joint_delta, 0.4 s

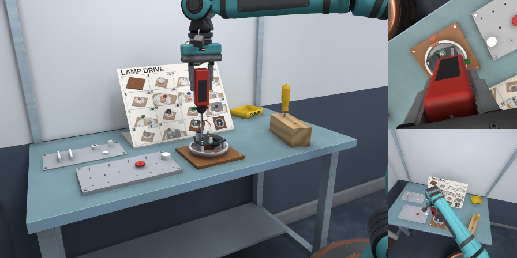R joints 3 -3 95 0 88 61, 624 -29 240, 0 0 -100, 90 44 0, 42. Base. Camera 369 840 410, 29 -90 -32, -95 -30 -3

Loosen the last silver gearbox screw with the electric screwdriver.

R516486427500586484460
